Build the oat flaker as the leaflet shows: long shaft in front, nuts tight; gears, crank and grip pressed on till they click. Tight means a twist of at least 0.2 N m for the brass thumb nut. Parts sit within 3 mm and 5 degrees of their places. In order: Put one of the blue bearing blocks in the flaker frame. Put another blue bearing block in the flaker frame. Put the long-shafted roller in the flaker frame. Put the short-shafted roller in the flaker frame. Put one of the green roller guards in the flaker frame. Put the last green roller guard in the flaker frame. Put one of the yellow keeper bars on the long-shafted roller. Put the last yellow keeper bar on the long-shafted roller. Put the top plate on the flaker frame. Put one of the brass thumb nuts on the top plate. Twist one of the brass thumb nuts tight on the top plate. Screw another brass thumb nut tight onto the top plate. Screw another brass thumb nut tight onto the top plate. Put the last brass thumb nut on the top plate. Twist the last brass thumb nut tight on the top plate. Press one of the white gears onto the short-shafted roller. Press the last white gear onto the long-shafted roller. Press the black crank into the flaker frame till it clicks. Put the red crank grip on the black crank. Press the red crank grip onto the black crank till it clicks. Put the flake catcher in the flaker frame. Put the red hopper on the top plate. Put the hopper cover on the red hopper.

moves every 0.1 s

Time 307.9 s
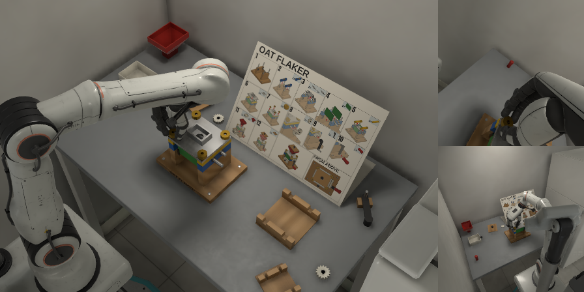C552 R467774482500600499428501570014t521547677i535582678m509583677r486558583l470558575e409686409

R499499500501517500500
R500499500501517500500
R500499500501518500500t506534487m499485493r500502499l500501499
R500499501501518499500
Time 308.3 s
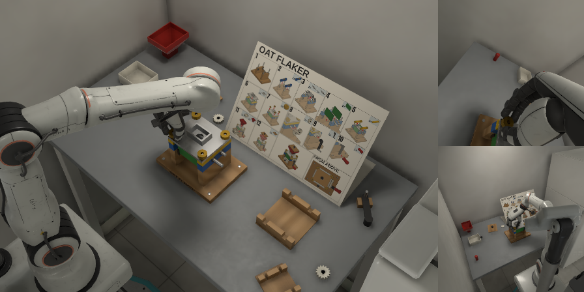C552 R467774482499600499445501584014t519547676i535582678m509583677r486559581l469559573e403685405

R500499501501518499500
R500499501500517499500t509535487r499501499
R500499501500518499500
R501499501501518499500
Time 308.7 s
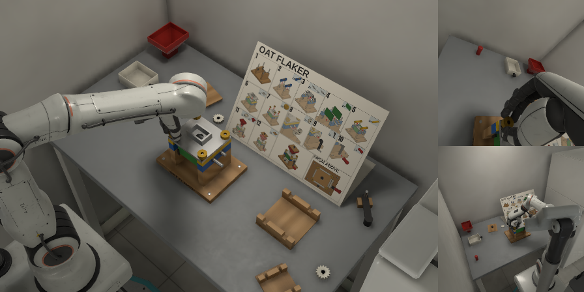C552 R466774482500600499472501596014t518547676i535581678m510584678r485561580l469559572e395685400

R501499500501518499500
R501499501501518499500t512535487m498483492
R501499501500518499500
R501499501500518499500
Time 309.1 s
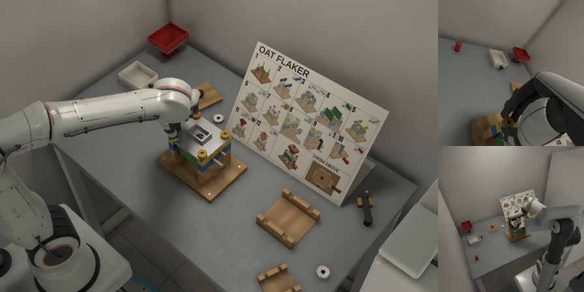C552 R466774482500600499494501600014t516547676i535581678m509584678r485561580l469559572e388686395

R502499501501519499500t515535487i495485494
R502499500501518499500
R502499500500514499500
R500499501500510499500
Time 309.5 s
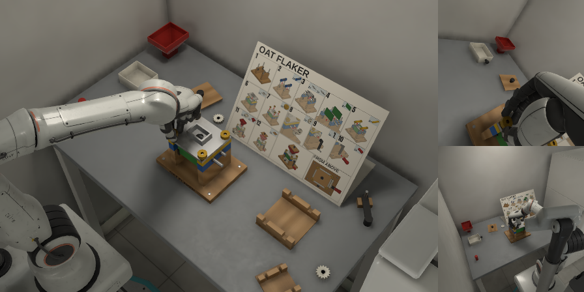C552 R467774482500600500520500598013t517548676i534583678m508580676r485561580l469559572e383688391

R499499501500507499500t516535486i496481492m500489494
R499499501500506500500
R499499501500506500500
R498499501500507500500
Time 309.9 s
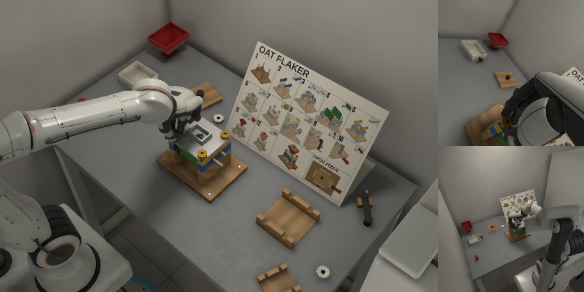C552 R467774482500600499530500595012t516548676i535583678m509579676r485561580l469559572e381688389

R498499501500511500500
R499499501500516500500t518535486m499490495
R499499501500514499500
R499499501500509499500t520535486i495481492m499489495
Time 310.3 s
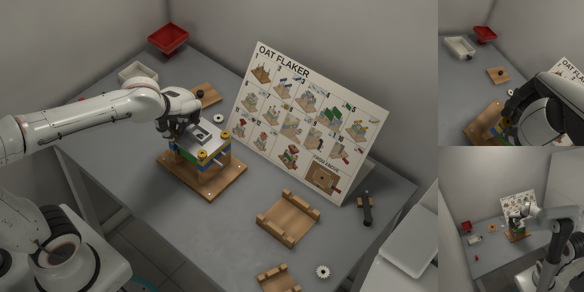C552 R467774482500600499545501589013t515548676i535583678m508580676r485561580l469559572e379689385

R500499501500507500500
R501499501500507500500
R501499501500507499500
R501499501500507499500
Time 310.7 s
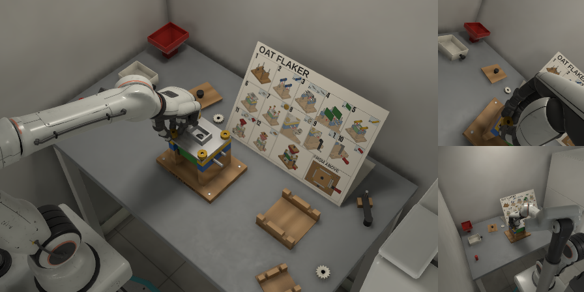C552 R467774482500600499554500584014t524547677i534582678m507581676r485561580l469559572e378690383

Rt510536486
R501499501500502500500
hold
hold
R500500500500500500500
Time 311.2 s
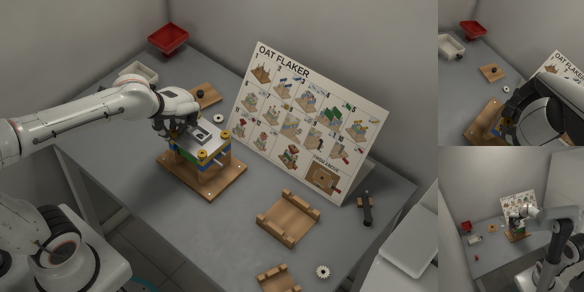C552 R466774482500600499556500583014t523547677i534582678m507582676r485561580l469559572e378690383

hold
hold
hold
R500500500500500500500t509535486
hold
